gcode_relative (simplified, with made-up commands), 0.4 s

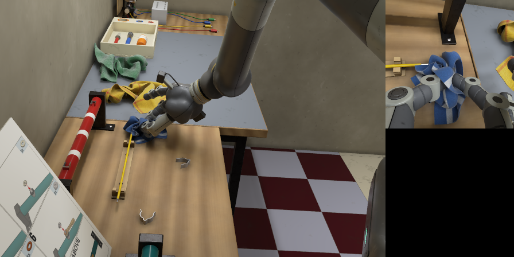R 708 -333 35, 74 3 -67, 23 -95 21, 1, tips 0 -14 176, 30 94 176, 0 11 178, -30 95 177. Base. Camera 235 560 586, 31 -82 -48, -91 -40 9

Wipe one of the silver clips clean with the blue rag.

G91 G1 X-14.3 Y5.3 Z-0.2 A0.0 B0.0 C0.0 S0.0
M100 (thumb) 0.0 0.8 0.2
M100 (middle) 0.0 -1.0 -0.1
